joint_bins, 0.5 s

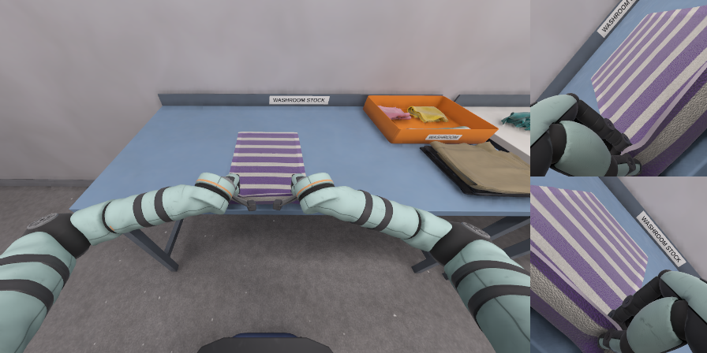R joints 61 42 -52 118 59 -113 110, 532 -93 855, 15 -1 -99, 99 -2 15, 0, tips 12 31 105, 19 41 105, 4 38 105. L joints 65 45 -56 119 59 -108 110, 532 91 855, 15 -1 -99, -99 2 -15, 0, tips 13 -28 105, 18 -41 105, 4 -38 105. Torso joints 179. Base. Head 0 34. Camera 191 0 1296, 69 0 -72, 0 -100 0

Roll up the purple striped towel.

151 119 139 73 200 126 101 0 128 128 128 128 128 128 128 128 128 151 118 136 72 202 128 94 0 128 127 128 128 128 128 128 128 128 128 128 128 128 128 128
